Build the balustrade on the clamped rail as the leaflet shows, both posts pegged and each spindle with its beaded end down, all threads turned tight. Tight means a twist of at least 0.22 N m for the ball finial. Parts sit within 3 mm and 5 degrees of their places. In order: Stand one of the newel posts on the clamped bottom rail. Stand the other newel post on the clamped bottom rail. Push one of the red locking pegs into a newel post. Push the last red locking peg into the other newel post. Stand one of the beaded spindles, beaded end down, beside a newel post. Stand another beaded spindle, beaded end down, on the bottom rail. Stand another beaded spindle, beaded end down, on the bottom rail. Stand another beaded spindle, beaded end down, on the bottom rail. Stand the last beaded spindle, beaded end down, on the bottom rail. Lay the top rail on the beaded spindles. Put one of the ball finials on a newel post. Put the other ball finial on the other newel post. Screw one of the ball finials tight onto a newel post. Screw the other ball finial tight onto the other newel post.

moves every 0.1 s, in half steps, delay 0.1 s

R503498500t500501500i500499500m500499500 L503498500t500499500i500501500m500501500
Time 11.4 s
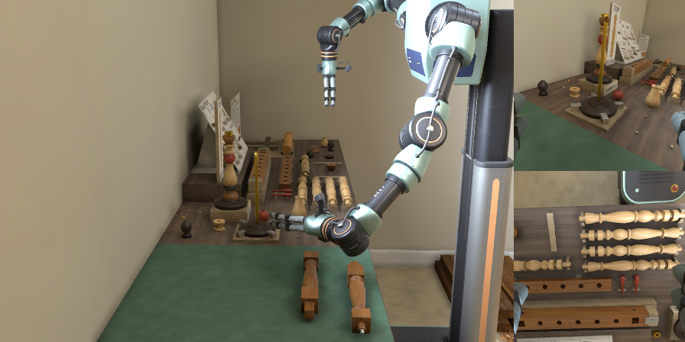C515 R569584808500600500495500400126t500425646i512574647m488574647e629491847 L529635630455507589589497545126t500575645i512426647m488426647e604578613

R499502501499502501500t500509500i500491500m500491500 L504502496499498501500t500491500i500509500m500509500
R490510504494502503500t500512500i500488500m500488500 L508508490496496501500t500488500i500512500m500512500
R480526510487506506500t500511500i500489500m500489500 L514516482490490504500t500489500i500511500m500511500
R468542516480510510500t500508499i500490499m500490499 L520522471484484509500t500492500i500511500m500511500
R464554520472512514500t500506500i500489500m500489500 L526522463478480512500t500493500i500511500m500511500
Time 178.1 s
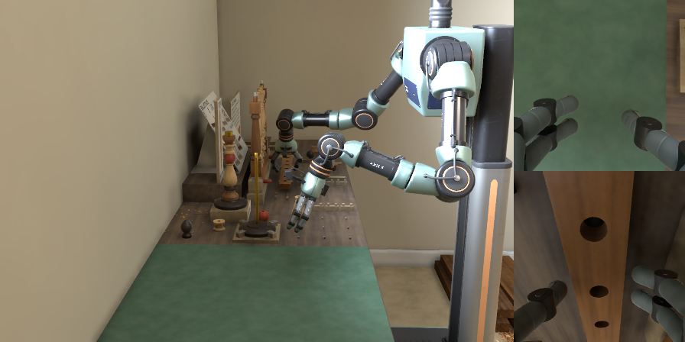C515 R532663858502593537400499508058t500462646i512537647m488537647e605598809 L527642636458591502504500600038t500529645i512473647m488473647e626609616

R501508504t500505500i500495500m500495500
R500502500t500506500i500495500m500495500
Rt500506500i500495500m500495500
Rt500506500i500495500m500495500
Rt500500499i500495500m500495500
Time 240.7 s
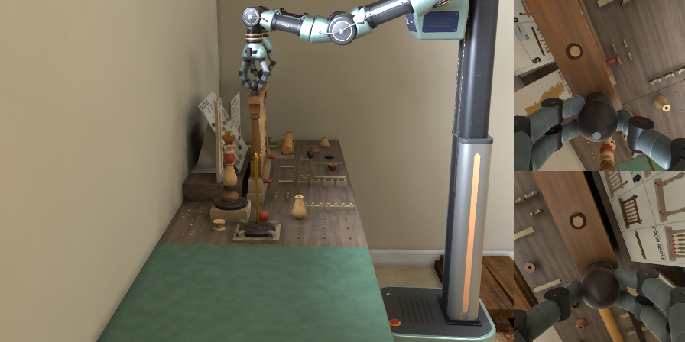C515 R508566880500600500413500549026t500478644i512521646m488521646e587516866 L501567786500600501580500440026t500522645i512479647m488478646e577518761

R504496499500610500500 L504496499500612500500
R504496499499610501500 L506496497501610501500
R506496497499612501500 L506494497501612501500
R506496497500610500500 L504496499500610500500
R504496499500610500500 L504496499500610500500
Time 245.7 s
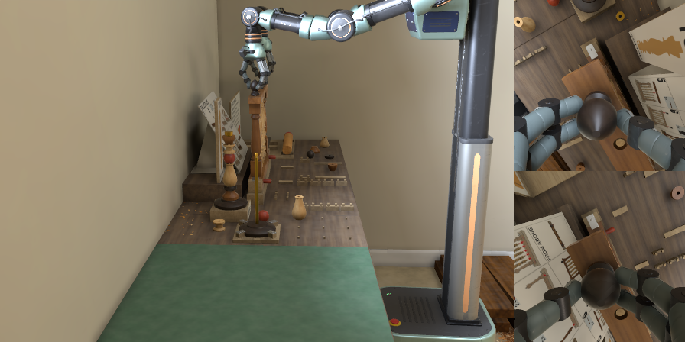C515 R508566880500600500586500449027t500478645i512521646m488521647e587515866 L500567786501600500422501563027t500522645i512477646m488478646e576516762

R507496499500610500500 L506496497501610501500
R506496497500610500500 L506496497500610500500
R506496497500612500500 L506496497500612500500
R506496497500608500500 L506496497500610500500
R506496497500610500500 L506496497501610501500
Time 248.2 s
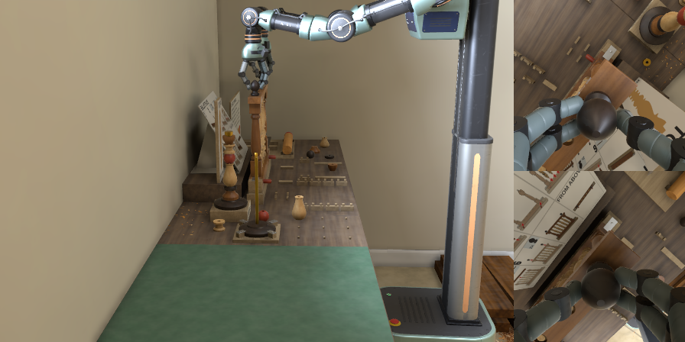C515 R508567880500600500584499554026t500478645i512521646m488521646e587515866 L500567786501600500409501458026t500522645i512478646m488478646e576516761

R504496499499564501500t500498500i500502500m500502500 L506496500500564500500t500502500i500498500m500498500
R506498497500524500500t500497500i500503500m500503500 Lt500503500i500497500m500497500
R506498497t500496500i500504500m500504500 Lt500504500i500496500m500496500
R506498497500492500500t500495500i500505500m500505500 L504498496500494500500t500505500i500496500m500496500
R506498497500456500500t500497500 L504498496500464500500i500498500
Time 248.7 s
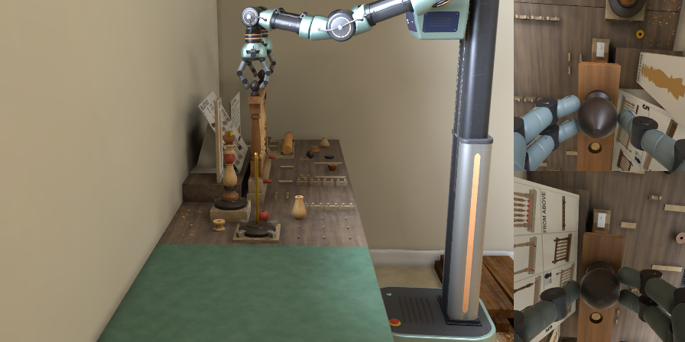C515 R508566880500600500600500507034t500474645i512525646m488525647e587515866 L500567786501600500400501507034t500526645i512474647m488474647e576515762

R506498497500416500500i500502500m500502500 L504498496501430501500i500499500
R506496497501398501500 L506498497501414501500
R506496497501392501500 L506498497500410500500
R506498497500394500500 L506496497499412499500
R506496497500394500500 L506496497500410500500
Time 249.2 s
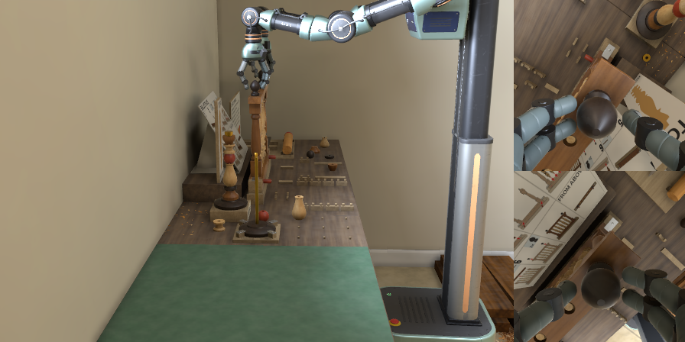C515 R508566879500600500570500571041t500471645i512528646m488528647e587515866 L500567786501600500414501449040t500530645i512472647m488472647e576516761

R507496499500392500500 L506498497500410500500
R507498499500394500500 L506498497500412500500
R506498500501396501500 L506498497500412500500
R507498499501394501500 L506498497500410500500
R506498497500392500500 L506498497500410500500
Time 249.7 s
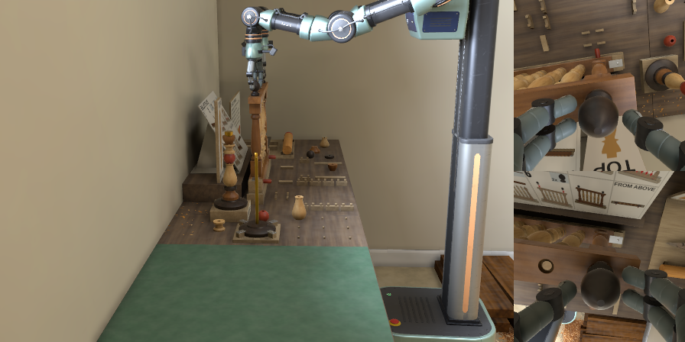C515 R508566879500600500479500598041t500471645i512528646m488528647e587516866 L500567786501600500480501402041t500530645i512472647m488472647e576517761

R506498497500392500500 L506498497500410500500
R506496500500396500500 L507498499500412500500
R506498500500392500500 L506498500500410500500
R504496499500394500500 L504498499500412500500
R504496499500394500500 L504496499500412500500
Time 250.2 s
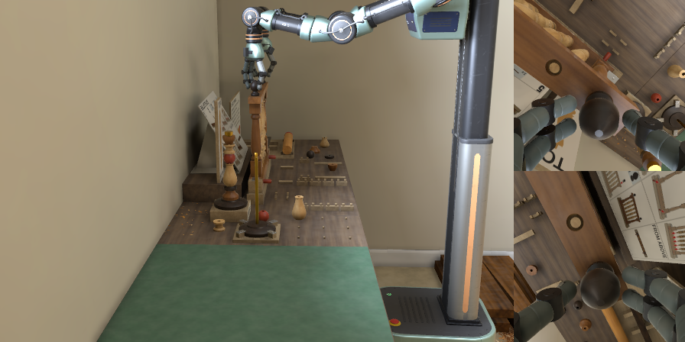C515 R508567880500600500406500534041t500471645i512528646m488528647e587516866 L501567786500600501560500420041t500530645i512472647m488472647e577517761

R504496499500396500500 L506496497499412501500
R506498500501396501500 L506498497499412501500
R506498500501394501500 L504498499501412501500
R506498497500392500500 L504496499501410501500
R504496499500394500500 L504498499500412500500
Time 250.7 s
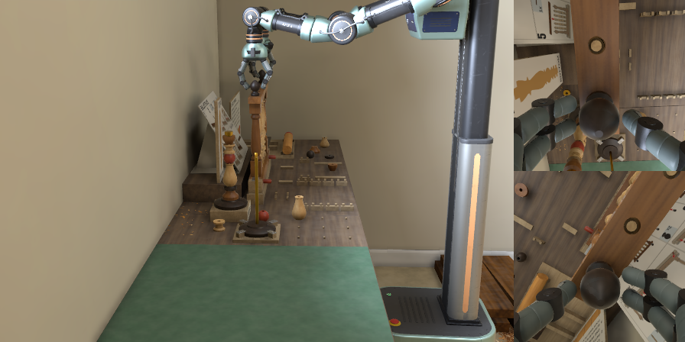C515 R508567880500600500421500439041t500471645i512528646m488528647e587516866 L501567786500600500600500491041t500530645i512472647m488472647e577518762

R504496499500396500500 L504498499500414500500
R504496499500394500500 L504496499500412500500
R503496497501392501500t500503500i500496500m500495500 L504498499500410500500t500497500i500504500m500504500
R503498497501396501500t500504500 L503498500500412500500t500496500i500505500m500505500
R506498497500402500500t500504500i500495500m500495500 L504498499500418500500t500496500i500505500m500505500
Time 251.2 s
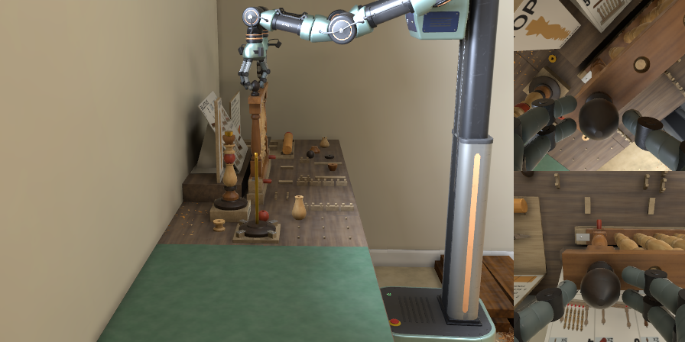C515 R508566880500600500508500400040t500471645i512528646m488528647e587515866 L501567786500600500573500568040t500529645i512472647m488472647e577518762

R506496497500440500500t500504500i500495500m500495500 L506496497500450500500t500496500i500505500m500505500
R506496497500478500500t500504500i500496500m500495500 L506498497500480500500t500496500i500505500m500505500
Rt500499500i500501500m500498500 Lt500499500i500505500m500501500
Rt500509497i500494498m500493497 Lt500496499i500504499m500504499
R506498500500508500500t500519493i500486495m500486495 L504498499501506501500t500486495i500510496m500512496
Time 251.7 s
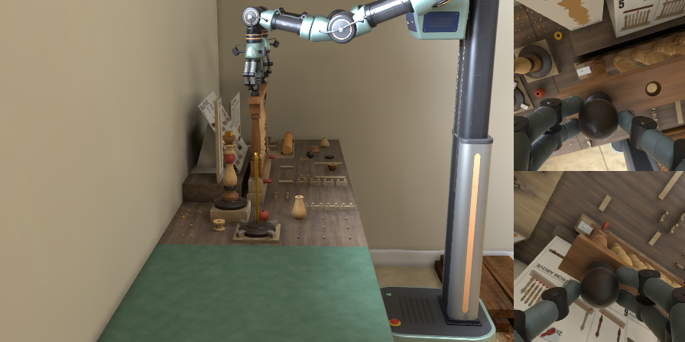C515 R508566880500600500553500415031t500475646i512523647m488522647e587515866 L501567786500600500540500591030t500525645i512478647m488477647e577517762

R506498500500544500500t500520493m500486495 L504498499501536501500t500477490i500517493m500519493
R506498500500582500500t500517494m500488496 L506498497500566500500t500475490i500518493m500519493
R507498499500602500500t500517494m500487496 L506496497499580501500i500519493m500520493
R507496499500604500500i500487496 L506496497499582501500
R507498499500606500500i500486496m500486495 L504496499500584500500
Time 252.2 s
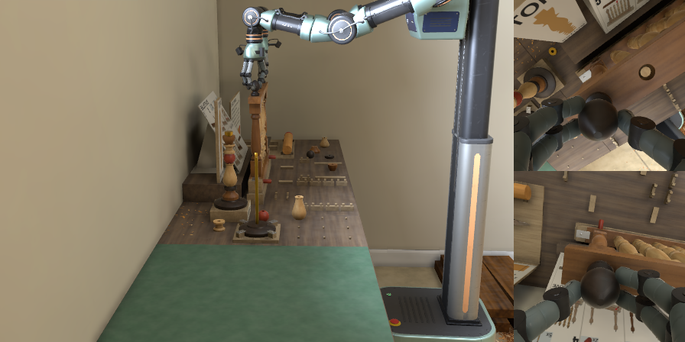C515 R508567880500600500505500400028t500477645i512522646m488521646e587515866 L501567786500600500573500568026t500523644i512480646m488479646e577518762

R506498497500608500500t500519493i500485496m500485495 L503496497500582500500
R507498496500608500500m500484495 L504496496500582500500
R506498497500604500500t500521492i500484495m500483494 L504496496500582500500
R506498497500606500500 L503496497501584501500
R506498497500606500500t500522491i500483494 L503496497501582501500
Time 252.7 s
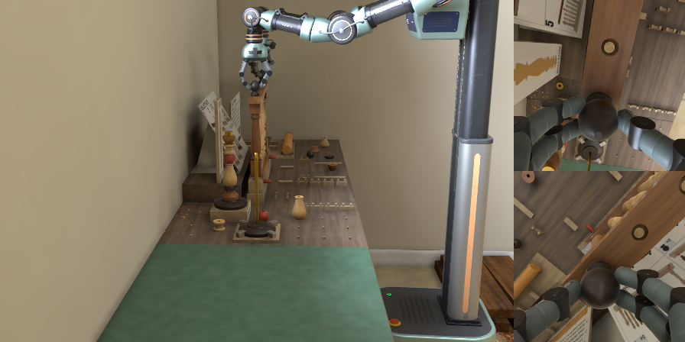C515 R508567880500600500419500441027t500477645i512522646m488521646e587515866 L501567786500600500600500497026t500523644i512480646m488479646e577518762

R507498496500604500500t500523490i500482494m500482493 L504496496500582500500
R506498497500604500500t500524490m500481493 L503496497500582500500
R504498496500604500500 L503496497501580501500
R504498496500606500500 L504496499501582501500
R506498497500604500500 L504498499500582500500
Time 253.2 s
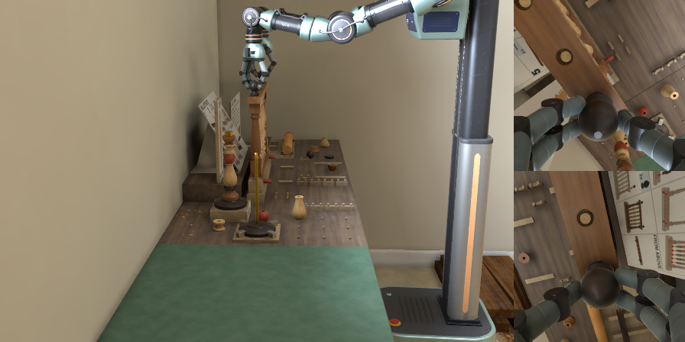C515 R508567880500600500407500536027t500477645i512521646m488521646e587516866 L501567786500600501570500428026t500523644i512480646m488479646e577517761

R506498497500604500500 L504498499500580500500
R506498497500588500500 L504496499501568501500
R503498497500570500500 L504496499501556501500
R503498497500564500500 L504496499500552500500
R506498497499562501500 L504498499500548500500
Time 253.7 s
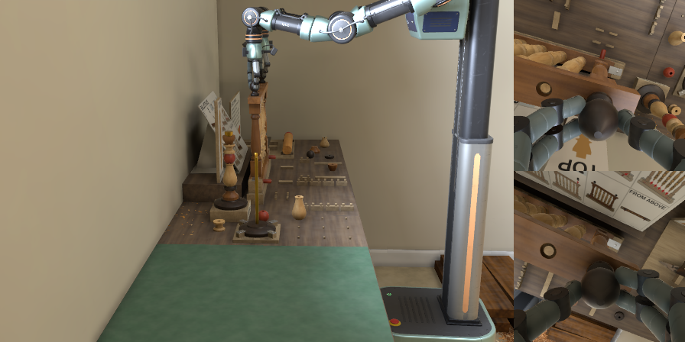C515 R508567880500600500466500594027t500477645i512522646m488521646e587516866 L501567786500600501510501400026t500523644i512480646m488479646e577517761

R506498497499562501500 L504496499501546501500
R504498499499558499500 L504496499501544501500
R503498497499536499500 L503496497500530500500
R504498499500512500500
R506498497
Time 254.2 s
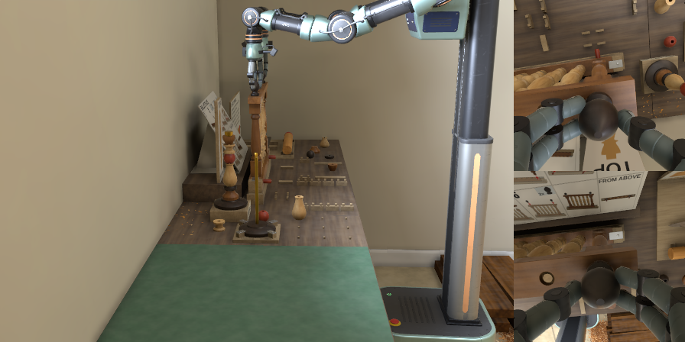C515 R508567879500600500515500599027t500477645i512522646m488521646e587515866 L501567785501600500472500404026t500523645i512480646m488479646e577517761

L504496499
hold
R506498497500504500500 L504496499501504501500
R506498497500520500500 L504496499501522501500
R504498499499534501500 L504496499500540500500
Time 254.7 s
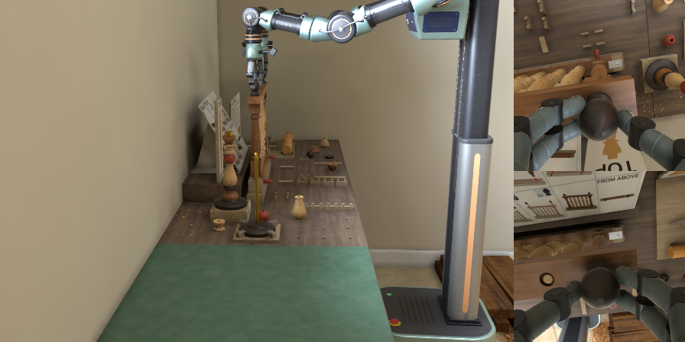C515 R508567879500600500516500599027t500477645i512522646m488521646e587515866 L501567785500600500470500405026t500523645i512480646m488479646e577517761

R504498499499542501500 L503498500500548500500
R504498499500540500500 L503498500500546500500
R504498499500524500500 L504498499500530500500
Ri500481493m500484494
R503498500499504501500
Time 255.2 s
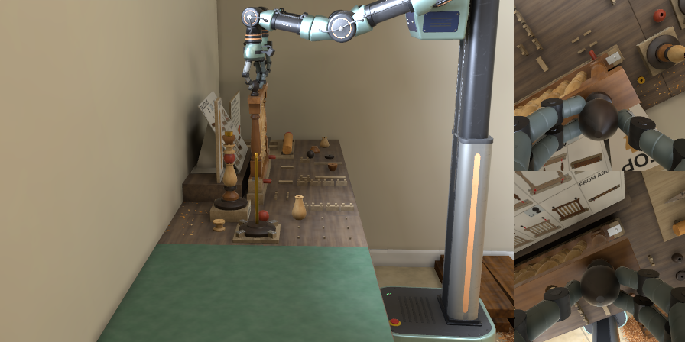C515 R508567879500600500544500590026t500477645i512522646m488519646e587515866 L500567786500600500439500421026t500523645i512480646m488479646e576516762

hold
hold
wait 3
L507498499
hold
hold
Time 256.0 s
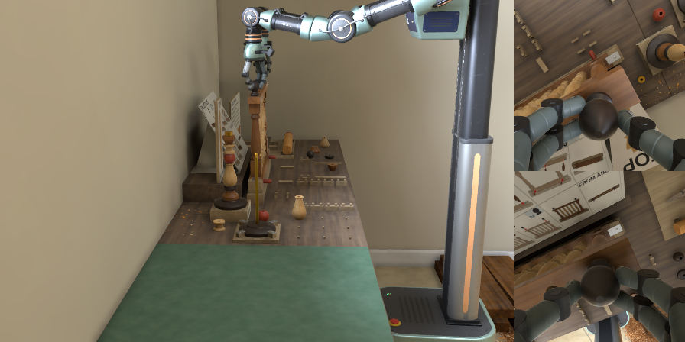C515 R508567879500600500545500589026t500477645i512522646m488519646e587515866 L500567786500600500439500421026t500523645i512480646m488479646e577517762

R503498500500518500500
R503498500500532500500
R503498500500524500500
hold
hold
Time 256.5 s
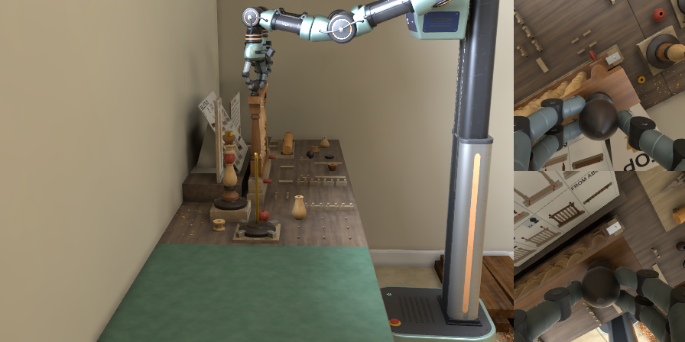C515 R508566879500600500557500582026t500478644i512521646m488520646e587515866 L501567786500600500439500421026t500523645i512480646m488479646e577517762

Rt500517493i500486495m500487496 Lt500482493i500514495m500514495
Rt500506498i500495499m500495499 Lt500494499i500505499m500505499
Rt500499500i500501500m500501500 Lt500501500i500499500m500499500
Rt500498500i500502500m500502500 Lt500502500i500498500m500498500
Rt500497500i500503500m500503500 Lt500503500i500497500m500497500
Rt500496500i500504500m500504500 Lt500503500i500496500m500496500
Rt500490500i500510500m500511500 Lt500509500i500490500m500490500
Rt500492501i500508500 Lt500508500
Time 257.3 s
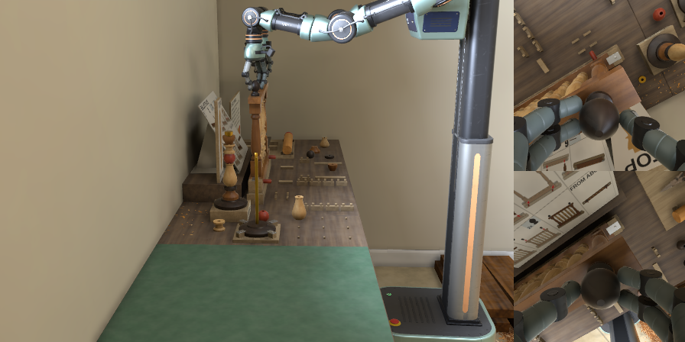C515 R508567879500600500558500582033t500474645i512525646m488524646e587514866 L501567786500600500438500421034t500527645i512476646m488476647e577517762

Rm500507500 Lt500505500
Rm500502500
hold
hold
R507490499500500503500 L504490499501500501500
R507480499498500504500 L506480497503500503500
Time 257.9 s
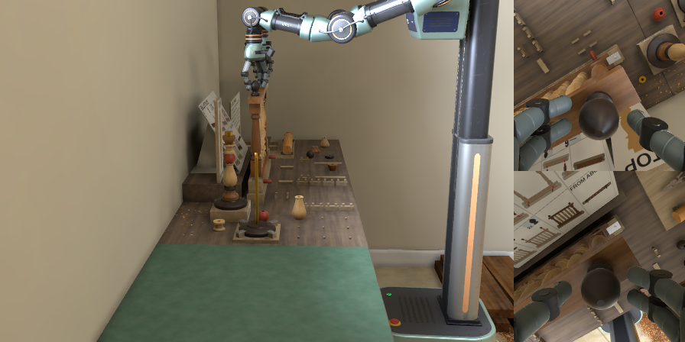C515 R508567879500600500558500582050t500466646i512533646m488533646e587515866 L501567786500600500438500421049t500534645i512467646m488467647e577517762

R508470500497502508500 L507466496507500507500
R511460501495502513500t500496500i500504500m500504500 L509456495508500512500t500505501i500495500m500496500
R517462498496502517500t500490500i500510500m500510500 L510456491512500516500t500510501i500490500m500490500
R520470495495504521500 L510462488515502519500
R526484493496506525500i500507500 L511472482519502523500t500506500
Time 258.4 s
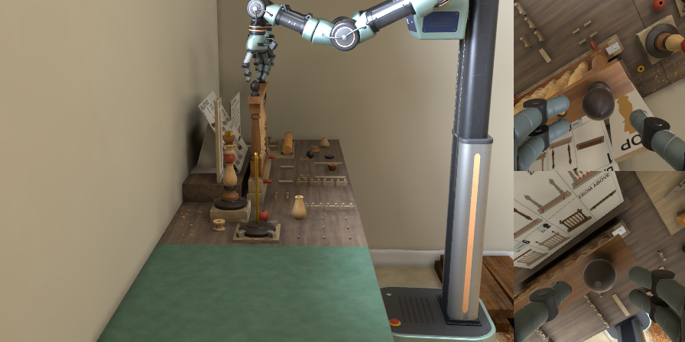C515 R509559880490600498559508581057t500462646i512536646m488536647e591523867 L501558785492599507438500421057t500538646i512463647m488463647e580524761

R532496487497508530500 L514482474521500526500
R542506483497510530500 L523494460519500526500
R555512480497512527500 L531502448514500525500
R569518478496516522500 L543514434506498522500
R577524478496518517500 L550526424501498518500
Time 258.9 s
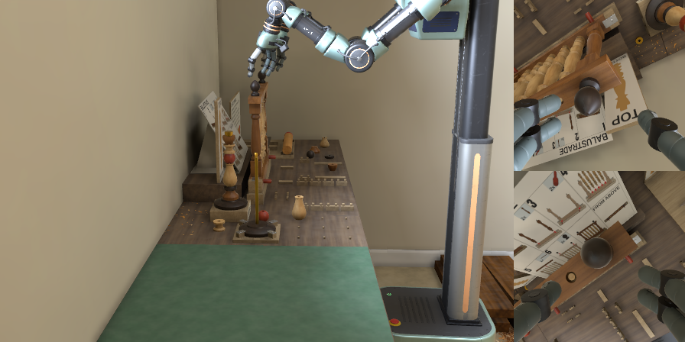C515 R518559876465594497561525575069t500456646i512543646m488543646e607544868 L505555777469592523438499422069t500544646i512458646m488457647e591542753

R583532484495520510500 L552534423494498511500
R581542494497520503500 L552540423488496505500
R573546506496520498500 L553544425486496502500
R560546513497518497500 L553546427484496501500
R542534513499512499500 L548542434486498499500
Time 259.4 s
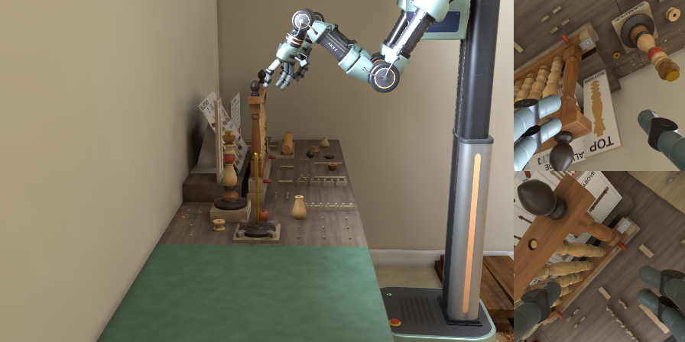C515 R539568873457590502571533562069t500456646i512543646m488543646e630559867 L518564756459590516441488421069t500544646i512458646m488457647e607557738

R525522510500508500500 L542538442489498499500
R513510505 L530528459492498500500
L520518471494500500500
L509508486
hold
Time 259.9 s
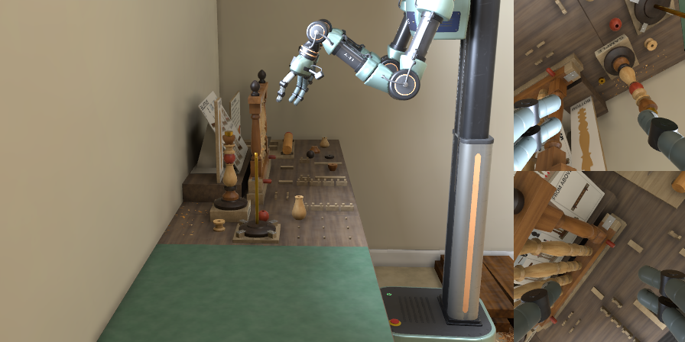C515 R545574875457590504575533557069t500456646i512543646m488543646e638562869 L528574742459591507442480421069t500544646i512458646m488457647e619561726

hold
hold
hold
hold
R500498500
L500498500
